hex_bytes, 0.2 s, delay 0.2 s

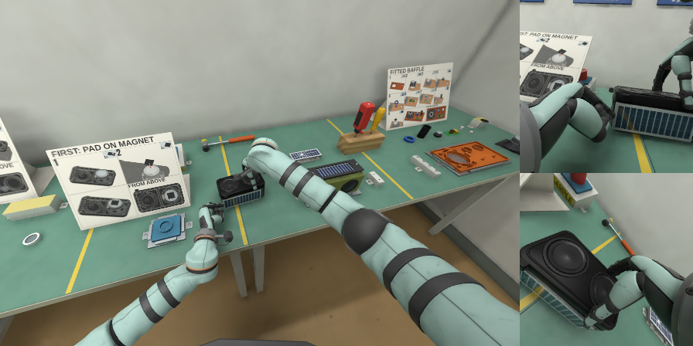R -38 495 474, 0 100 0, -37 0 93, 80, tips 9 -9 103, 16 83 105, 3 84 105. L -131 531 382, 44 45 78, 71 37 -60, 0, tips 17 -37 67, 14 -40 104, 5 -37 63. Base. Head 2 37. Camera 567, 0 70 71, 100 0 0

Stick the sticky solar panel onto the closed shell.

8137FD80180080080031380080080080080080080080080080880280F800800800FFF800800800800800800800800800800800800800800
